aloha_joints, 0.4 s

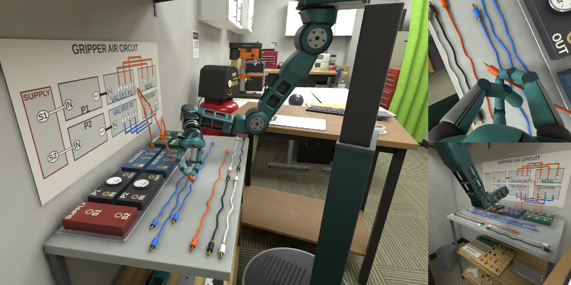R joints -30 24 78 70 -110 80, 353 352 925, -22 45 -87, 77 -46 -43, 16, tips 0 29 104, 6 3 148, -11 6 150. Torso joints 735. Base. Camera -162 966 1350, 52 -78 -36, -83 -56 0
[-0.519, 0.425, 1.359, 1.221, -1.912, 1.397, 0.11, 0.000, 0.029, 0.104, 0.006, 0.003, 0.148, -0.011, 0.006, 0.150, 0.735, 0.000, 0.000, 0.000]

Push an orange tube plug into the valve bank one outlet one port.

[-0.559, 0.470, 1.559, 0.913, -1.964, 1.239, 0.08, 0.000, 0.029, 0.104, -0.011, -0.007, 0.134, 0.000, 0.000, 0.144, 0.735, 0.000, 0.000, 0.000]
